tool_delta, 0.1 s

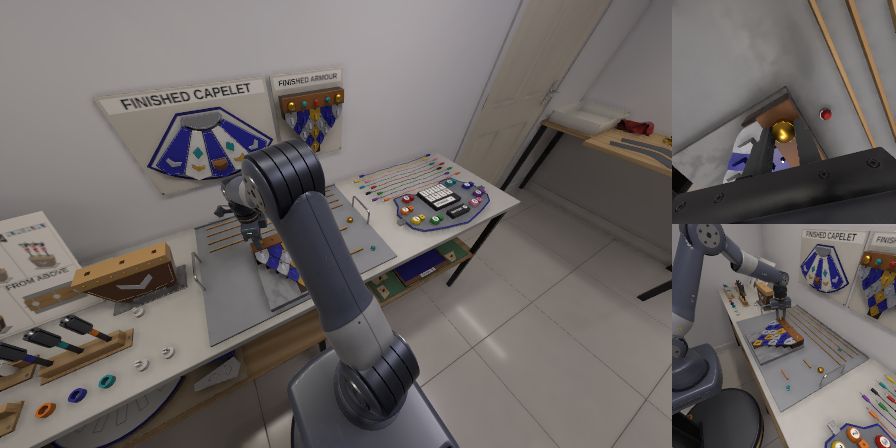R -262 592 486, 0 100 0, -24 0 97, 27. Base. Camera 675, 0 72 70, 100 0 0

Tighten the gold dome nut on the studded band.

R502499500500500556490 B500500500
